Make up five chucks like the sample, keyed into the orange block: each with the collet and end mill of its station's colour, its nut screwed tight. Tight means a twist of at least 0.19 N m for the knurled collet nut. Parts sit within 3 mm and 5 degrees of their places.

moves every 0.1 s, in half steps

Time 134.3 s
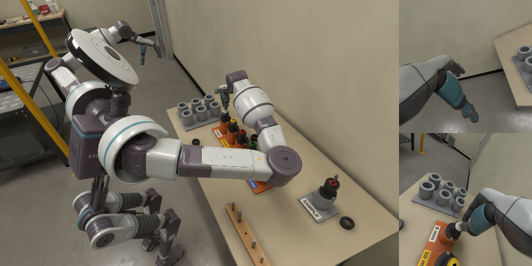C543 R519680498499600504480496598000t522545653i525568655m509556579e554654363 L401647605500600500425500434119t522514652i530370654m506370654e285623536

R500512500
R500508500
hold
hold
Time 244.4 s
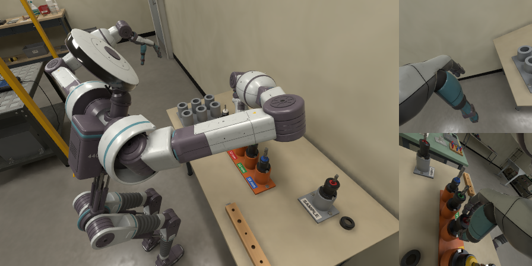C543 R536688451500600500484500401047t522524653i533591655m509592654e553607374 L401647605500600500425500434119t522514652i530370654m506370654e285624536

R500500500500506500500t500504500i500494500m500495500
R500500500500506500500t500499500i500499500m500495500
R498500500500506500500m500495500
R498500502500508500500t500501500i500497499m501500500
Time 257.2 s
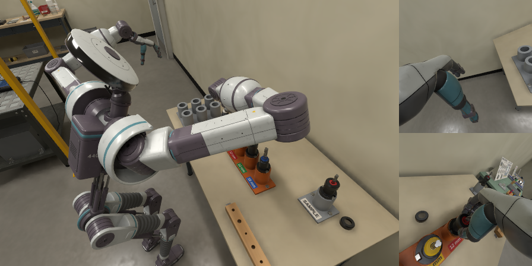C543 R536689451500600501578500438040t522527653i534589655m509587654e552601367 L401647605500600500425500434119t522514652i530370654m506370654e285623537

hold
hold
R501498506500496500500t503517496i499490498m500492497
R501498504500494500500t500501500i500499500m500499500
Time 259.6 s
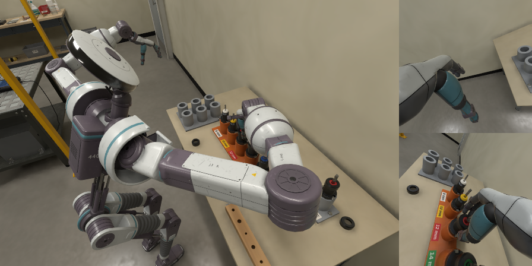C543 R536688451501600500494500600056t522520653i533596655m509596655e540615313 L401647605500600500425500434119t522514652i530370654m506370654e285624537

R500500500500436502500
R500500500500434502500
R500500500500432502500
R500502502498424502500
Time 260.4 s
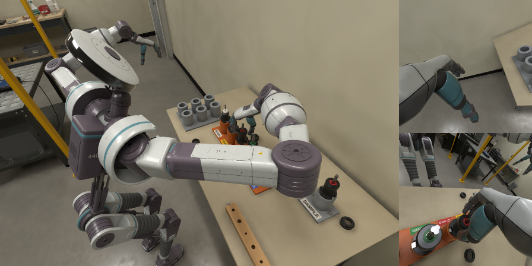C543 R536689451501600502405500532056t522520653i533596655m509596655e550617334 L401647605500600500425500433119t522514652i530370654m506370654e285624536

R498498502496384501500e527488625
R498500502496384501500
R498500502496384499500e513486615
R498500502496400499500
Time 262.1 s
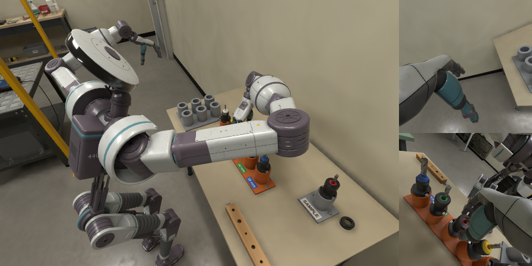C543 R536689451500600500424500436045t521522653i534588655m509587655e554614365 L401647605500600500425500434119t522514652i530370654m506370654e285624536

R502502500500514500500t500501500i500498500m501500500
R502502502500526500500t501513498i499493498m500496498
R502502500500540500500t502525495i499487497m500490496
R502502500500568500500t503532492i498483496m499485495e496506442
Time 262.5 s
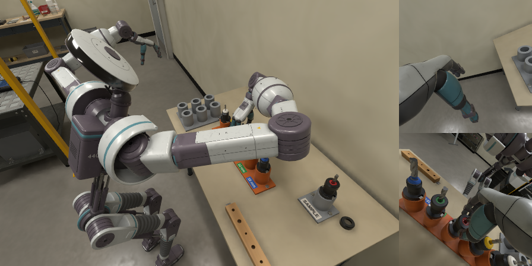C543 R536689451500600500413500450041t521525653i534587654m509586654e554616361 L401647605500600500425500434119t522514652i530370654m506370654e285624536

R500500500502592500500e492504418 Le500492498
R500500498502606502500t503531492i497482496m499485495e485502401
R502500498502608502500
R502500498502608502500e475512387
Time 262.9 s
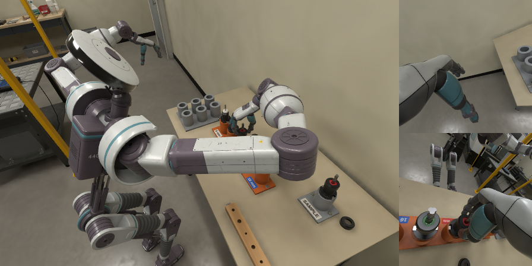C543 R536689451501600499402501519040t520525653i534586655m508585654e552616343 L401647605500600500425500434119t522514652i530370654m506370654e285623536

R502500498502606500500 Le500502502
R500500498504600499500e467502398
R499500496504592499500
R499500496504582499500e467494426
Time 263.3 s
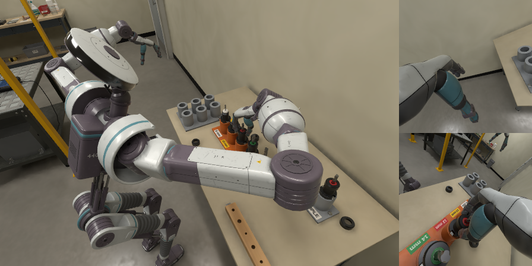C543 R536689451500600499439501579040t520525653i534586655m508585654e546617323 L401647605500600500425500433119t522514652i530370654m506370654e284623536

R499500496504574499500 Le502504502
R500500498502568500500e478494455
R500500498502564500500
R497500496502564500500e487522472
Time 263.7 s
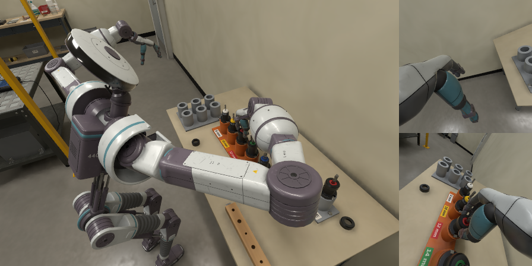C543 R537689451499600500485500599040t520526653i534586655m508585654e541615314 L401647605500600500425500434119t522514652i530370654m506370654e285623536

R498500498500564498500e495536481
R497500496500564498500t505531492
R497500496500566498500
R498498498500568498500
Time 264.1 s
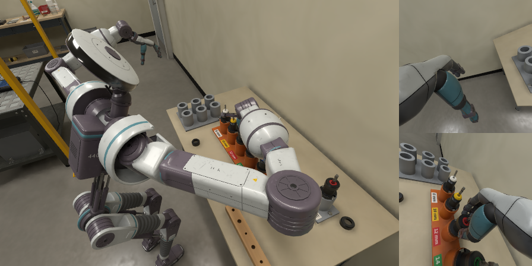C543 R537689451499600500532500595040t520526653i534586655m508585654e541620312 L401647605500600500425500434119t522514652i530370654m506370654e285624536

R496498499500572498500
R496500499500578498500
R496500501500584498500
R496498501500582498500e533480590
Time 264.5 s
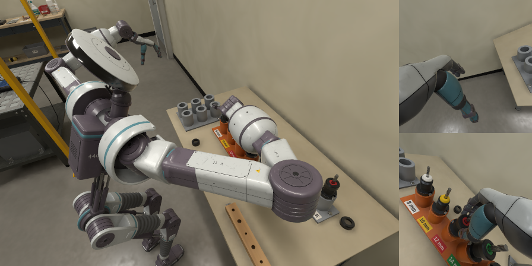C543 R537689451499600501577500564040t520526653i534586655m508585654e545619322 L401647605500600500425500434119t522514652i530370654m506370654e285624537

R496498501498572498500
R496498501498558498500t508531492
R496498499498546498500e518486568
R496498499498538498500t511531492m499483494
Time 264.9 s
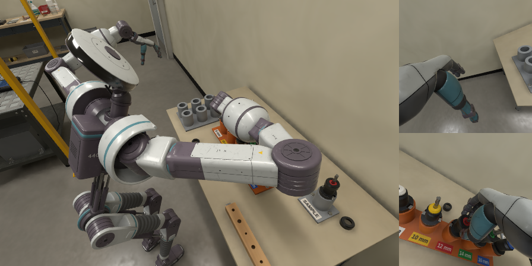C543 R537689451500600502597499526039t515526653i534586655m509587655e550616336 L401647606500600500425500434119t522514652i530370654m506370654e285623536

R496498499496530501500
R496498499496526501500t515530493i497483495
R496498499498526500500t517530493e507486539
R496498499498522500500t519530492
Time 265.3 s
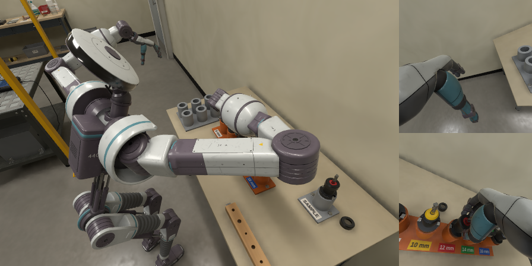C543 R537689451500600501600499509039t511527652i535585655m509588655e552615343 L401647605500600500425500434119t522514652i530370654m506370654e285623536

hold
Rt521531492
hold
Rt522530492i496482494
Rt513517498i497490498m500490497
R496496503t501502500i500499500m500499500
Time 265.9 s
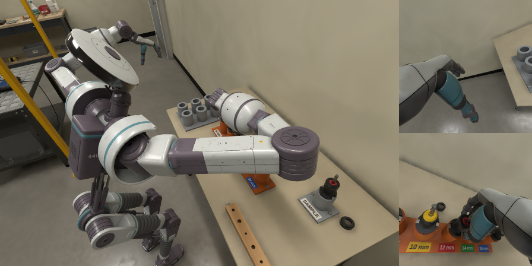C543 R537689451500600501600499505038t512527652i535586655m508587655e552614344 L401647605500600500425500434119t522514652i530370654m506370654e285623536

Rt499500500i500501500m500501500
R496494503t500499500
R498482500m500500499
R498458500t501499500i499500500
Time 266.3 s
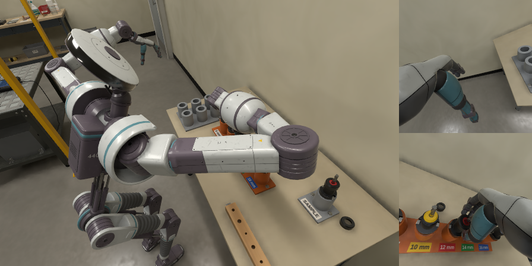C543 R537688451500600500600500503043t511526652i535588655m508590655e552614345 L401647605500600500425500433119t522514652i530370654m506370654e285623536

R498436500t501496500i500504500m500503500
R498420500t505493500i499508500m500507500e492464491
R502418502500492500500t507491501i499510500m501510500e489464482
R508426509500474500500t507491501i499511500m501510500e486474468
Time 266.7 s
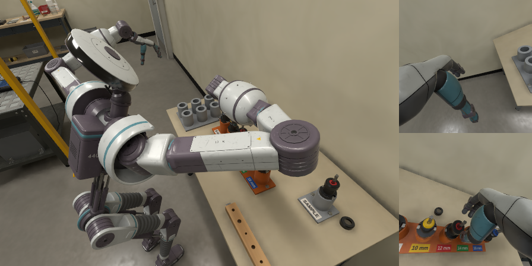C543 R536673451500600501600500505056t516519652i534595655m508596655e550607343 L401647605500600500425500433119t522514652i530370654m506370654e285623536

R517446517500454500500t504493501i499508500m501508500e486494454
R527476528498438500500t503496500e489512447
R537500538500430500500e491526447
R544516545500426500500e493532459
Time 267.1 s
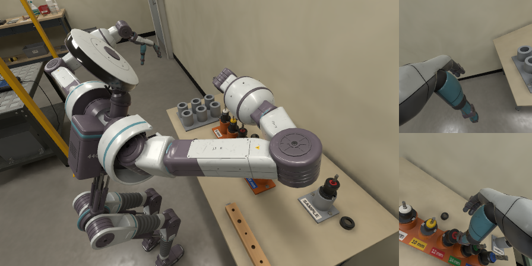C543 R541666457500600499590500544070t521513653i533603655m509603655e548608334 L401647605500600500425500434119t522514652i530370654m506370654e285623536

R547524549502426502500e495530468
R547530549502424502500e498530476
R544538547504426501500e501528492
R542544544504428501500 Le500500500
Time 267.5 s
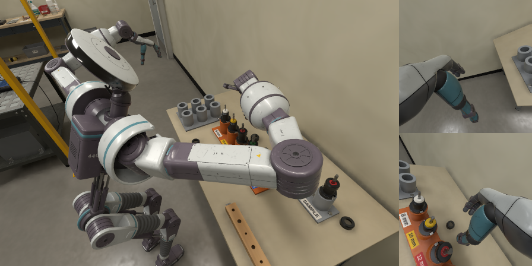C543 R550671467500600498554501584070t521513653i533603655m509604655e548613331 L401647605500600500425500433119t522514652i530370654m506370654e285624536

R537552538504430501500
R530554532504432499500
R524566524502434500500
R522568523502434502500
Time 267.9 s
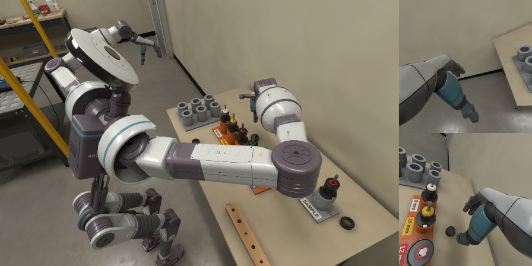C543 R557682474501600499507501600070t521513653i533603655m509604655e550619335 L401647605500600500425500434119t522514652i530370654m506370654e285623536

R517576519500434502500
R513584516500432502500
R510590511500430500500
R507590505500434500500e512554557
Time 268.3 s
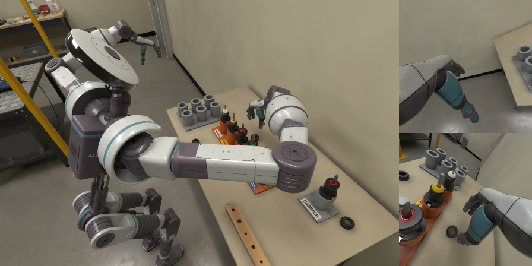C543 R560699477501600500459501591070t521513653i533603655m509604655e553630346 L401647605500600500425500433119t522514652i530370654m506370654e285623536

R503582504500444500500e510544557
R500556502500462500500e504530538
R500526500500480500500e501518518
R500506500e502502510
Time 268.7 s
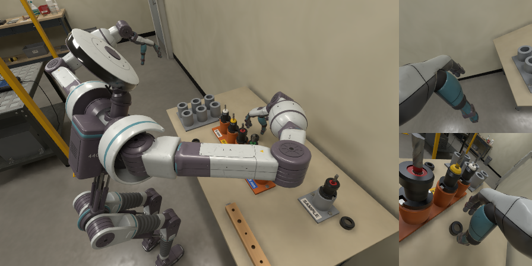C543 R560711478501600501434500575070t521513653i533603655m509604655e555637354 L401647606500600500425500434119t522514652i530370654m506370654e285623536

hold
R500500500
hold
Rt500502500m500499500
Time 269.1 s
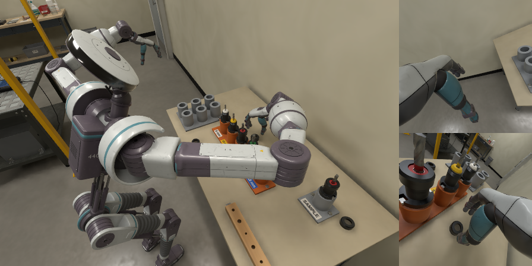C543 R560711478501600500434500575070t521513653i533603655m509604655e555637354 L401647605500600500425500434119t522514652i530370654m506370654e285624537

R500514498t500506500i500496500m500495500
R502532498t500506500
R502546498t500505500i500496500m500495500
R500552498t500501500i500500499m500499499
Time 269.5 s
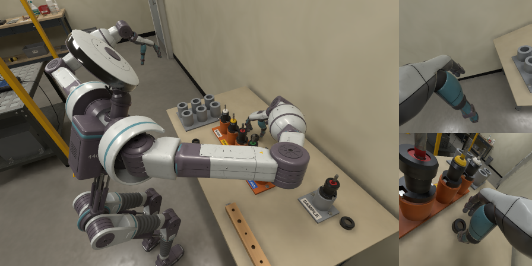C543 R561717477501600500434500575060t521518653i533599655m509599655e555640354 L401647605500600500425500434119t522514652i530370654m506370654e285624537

R500552500t500508500i500496500m500496499e499516508
R500548500t500501500i500498500m500498500
R500530500t500503500i500498500m500498500
R498516500t500498500i500499500
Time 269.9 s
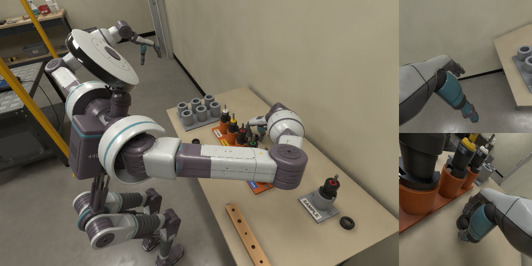C543 R560727477501600500434500575054t521522653i533596655m509596654e554643356 L401647605500600500425500434119t522514652i530370654m506370654e285624536

R500504500
hold
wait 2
Rt500502500i500498500m500498500
Rt500505500i500495500m500496500
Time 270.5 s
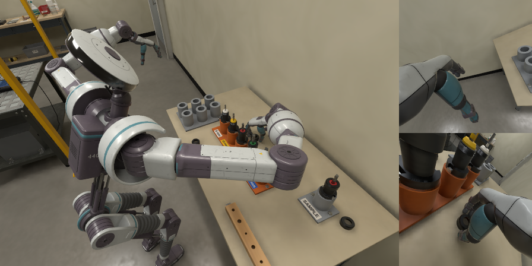C543 R561727477501600500434500575054t521521653i533595655m509595654e554644356 L401647605500600500425500434119t522514652i530370654m506370654e285624536

Rm500496500
Rt500504500i500495500m500496500
Rt500504500i500495500m500496500
Rt500499500i500495500m500496500
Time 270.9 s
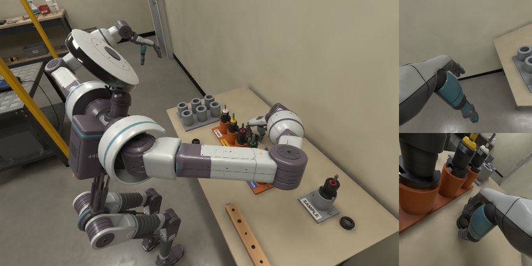C543 R560727477501600500434500575044t521525653i533589655m509590654e554644356 L401647605500600500425500434119t522514652i530370654m506370654e285624536

Rt500507499i500497499m500497499
Rt502520496i499492498m499493498
Rt503532492i499488497m499488496
Rt503531492i499486497m499487496
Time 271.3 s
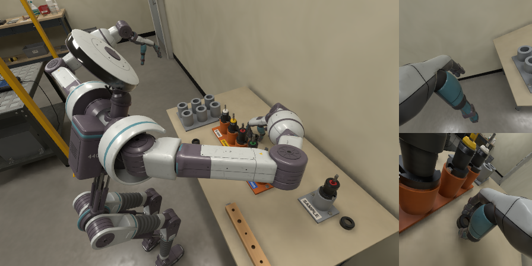C543 R561727477501600500434500575041t522528653i534588654m509589654e554644356 L401647605500600500425500434119t522514652i530370654m506370654e285624536

Rt503531491i499484496m500485495
Ri498484496
R500490500500496500500
R500468500500486500500
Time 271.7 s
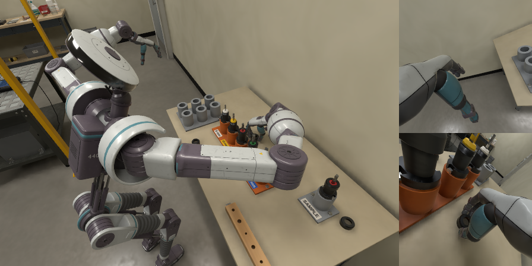C543 R561726477501600500432500574040t522528653i534588654m509589654e554644356 L401647605500600500425500434119t522514652i530370654m506370654e285624536

R500440502500472500500
R498412502500454500500e507470539
R498394500498438500500e508460558
R494384501498428500500e505456568
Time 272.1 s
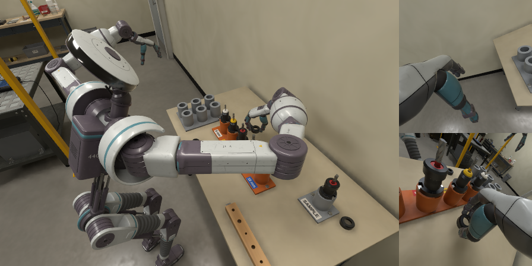C543 R560707477501600501411500545040t522528653i534588654m509589654e555638362 L401647605500600500425500433119t522514652i530370654m506370654e285624537

R490388500498424500500e502458573
R482392501498422500500e501456579
R474400500496420501500e497454576
R465408498496420501500e496460572
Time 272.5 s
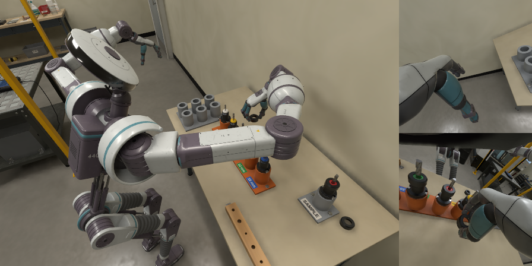C543 R556685477500600502401500490040t522528653i534588654m509589654e556630375 L401647605500600500425500434119t522514652i530370654m506370654e285623536

R457414499496422499500e493454564
R446432495496422499500e491448554
R439436496498420498500e486410551
R430452494498420498500e477386546
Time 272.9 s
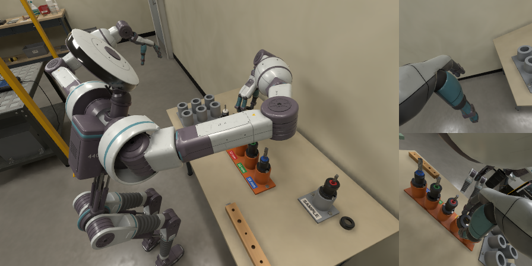C543 R545672476501600502422501438040t522528653i534588654m509589654e554618386 L401647605500600500425500434119t522514652i530370654m506370654e285624537

R426456496498420498500e467366544
R428470492496422501500e465388542
R436480493498426500500e471424535
R452502494498434500500e478450526
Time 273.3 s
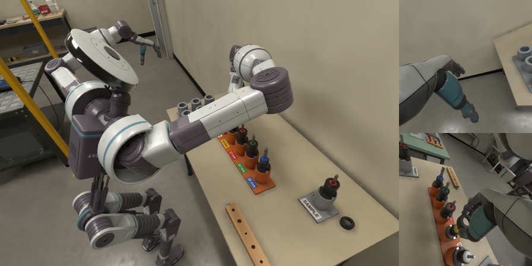C543 R530667475500600501466501406040t522528653i534588654m509589654e548596394 L401647606500600500425500434119t522514652i530370654m506370654e285624536

R469516497498446500500e484468523
R486516498498468500500e490484516
R496510501500488500500e497496507
Re500500500
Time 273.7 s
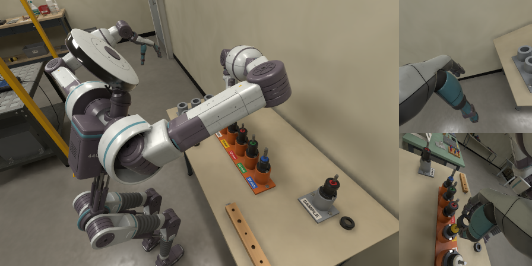C543 R528670474500600501485501401040t522528653i534588654m509589654e545591397 L401647605500600500425500434119t522514652i530370654m506370654e285623536

hold
hold
hold
R500524498
R502550498
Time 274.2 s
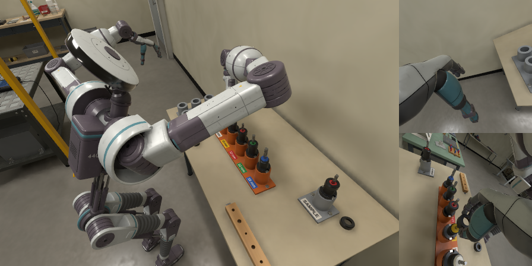C543 R528671474500600501485501401040t522528653i534588654m509589654e546592397 L401647605500600500425500434119t522514652i530370654m506370654e285623536

R502564498e508532511
R502560500e504522512
R500548500e504520510
R498534500
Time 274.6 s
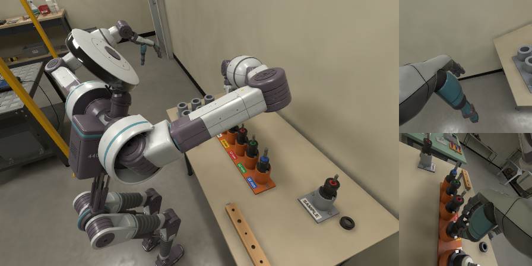C543 R528684474500600500485500401040t522528653i534588654m509589654e547598399 L401647605500600500425500434119t522514652i530370654m506370654e285623536

R498524500500500498500
R500520500
R500510500500508500500
R498504498500518500500
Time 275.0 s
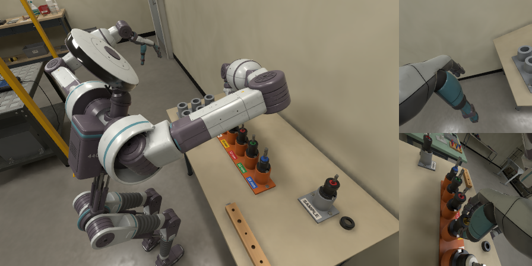C543 R528687474501600500483501401040t522528653i534588654m509589654e548601399 L401647605500600500425500434119t522514652i530370654m506370654e285623536

R500504498500534500500e504506489
R500504498500552500500
R500504498500580502500e511510468
R500504498500602502500e515510445
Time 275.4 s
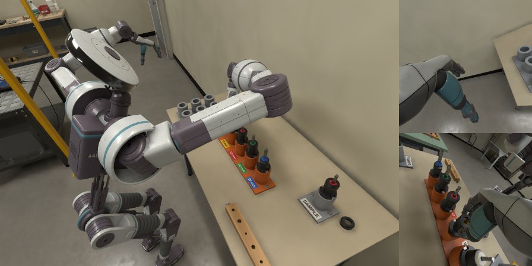C543 R528688474501600500448501414040t522527653i534587654m509589653e549602396 L401647605500600500425500434119t522514652i530370654m506370654e285623536

R500504498500612502500e516510428
R500504498500614502500e516508412
R500504498502616502500
R500504498502616502500e515526382
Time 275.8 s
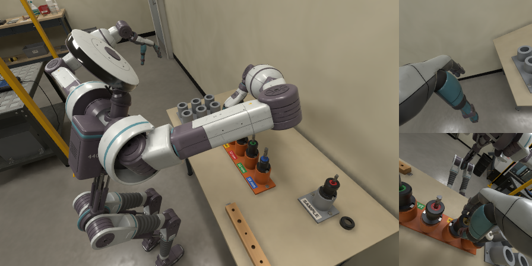C543 R528688474502600499402502479040t522527653i534587654m509588653e552603379 L401647605500600500425500434119t522514652i530370654m506370654e285624536

R502504500502616502500
R502504500504614501500e498504379
R502502500504608501500e488482393
R502502500504600501500
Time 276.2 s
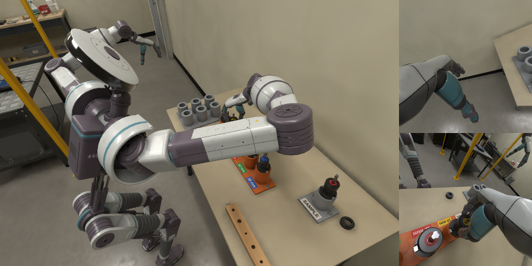C543 R528688474501600499417502556040t522528653i534588654m509589653e552603356 L401647605500600500425500434119t522514652i530370654m506370654e285623536

R502502500504588499500e478458433
R502502502504574499500e477444459
R502502502502566500500e473426482
R502504502502562500500e466408506
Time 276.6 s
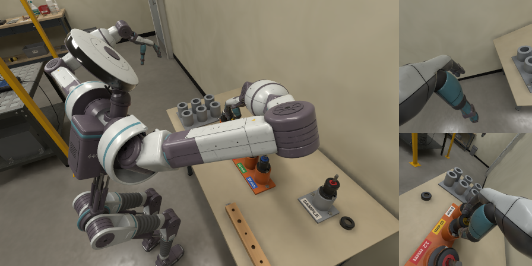C543 R528688474501600499460501592040t522528653i534588654m509589653e547592347 L401647605500600500425500434119t522514652i530370654m506370654e285623536

R502502502502552500500
R502502500502544500500e469424519
R502502500500540498500e482458511
R502502500500538498500e492484503
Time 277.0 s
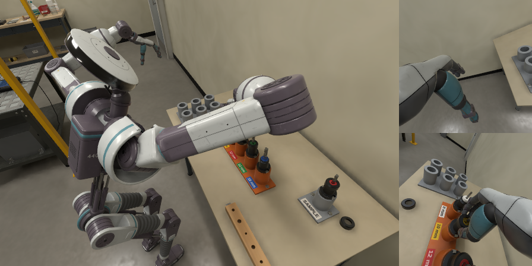C543 R528688474500600500494500600040t522527653i534587654m509589654e541577350 L401647605500600500425500433119t522514652i530370654m506370654e285623536

R502502500500538500500e502508498
R502502500500540500500e514534486
R502504500500552498500e527568479
R504502499502564498500e534588484
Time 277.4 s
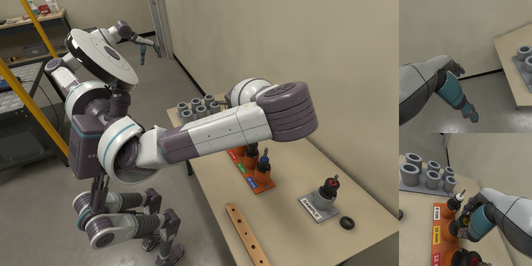C543 R527688474500600499524501597040t522528653i534587654m509589654e544583348 L401647605500600500425500434119t522514652i530370654m506370654e285623536

R504502499502572500500e533590505
R504502499502582500500e532578531
R504502499500592498500
R502502500500602498500
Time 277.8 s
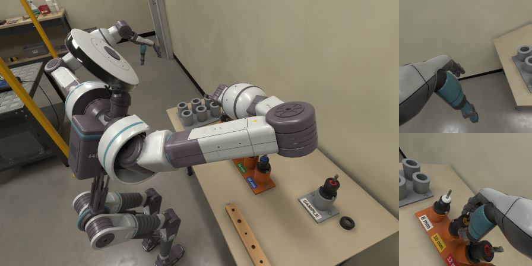C543 R528688474499600501574500568040t523527653i534588654m510589654e550598353 L401647605500600500425500433119t522514652i530370654m506370654e285623536

R502502502498608498500e504484629
R502502500498612498500e497482636
R502502500498614498500e485476640
R502502500496614499500e481480629
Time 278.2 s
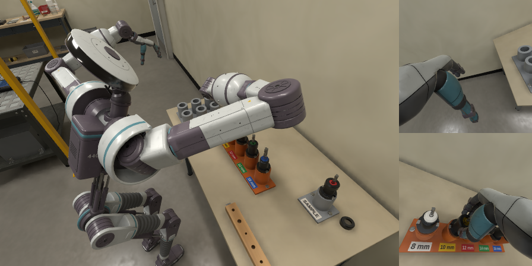C543 R528688474500600502600501494040t522527653i534587654m509588653e550595379 L401647605500600500425500433119t522514652i530370654m506370654e285624537

R500502498496614499500e482494611
R500502498496590499500
R500502498496546501500
R500500498496514501500
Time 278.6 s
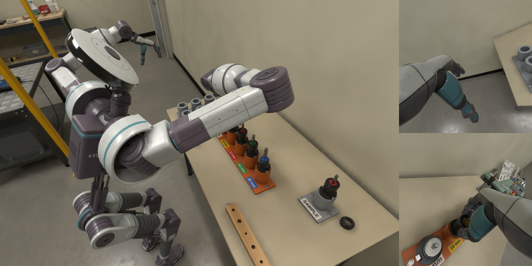C543 R528688474501600501579500438040t521527653i534587654m509589653e547595394 L401647606500600500425500434119t522514652i530370654m506370654e285623537

hold
hold
R500502498498496500500t501516497i499492499m500493499
Rt500499500i500499500m500499500
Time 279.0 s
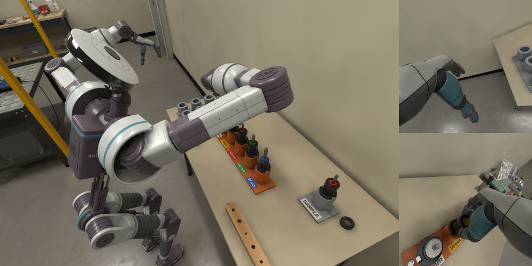C543 R528688474501600501578500438041t521527653i534587654m509589654e547595394 L401647605500600500425500434119t522514652i530370654m506370654e285623536

R499502496498494500500i500501500m500501500
R500502498498494502500
R498502498500490502500t499501500i500501500m500501500
R498502498500486500500t499500500i500501500m500501500
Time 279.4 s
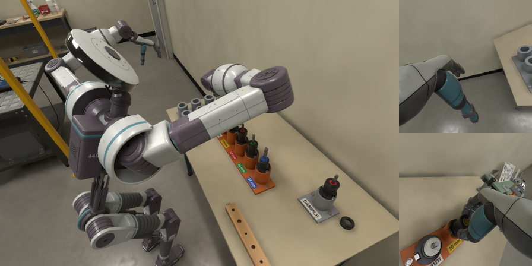C543 R528688474500600500581500442045t522524653i534589654m509590654e547595393 L401647605500600500425500434119t522514652i530370654m506370654e285623536

R500500498500472500500t499496500i500505500m500505500
R500500500500456500500t499494500i500507500m500507500e501488471
R500500500500428500500t500496500m500505500
R500498500500404500500t500499500i500502500m500501500e510492413
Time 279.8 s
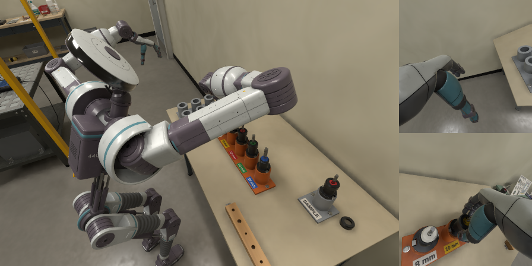C543 R528688474501600500596499471056t521519653i534596655m509596654e548593387 L401647606500600500425500434119t522514652i530370654m506370654e285624536

R502498498500392500500e511498387
R501498496502388500500
R499500496502390502500e507522359
R502500498502394502500
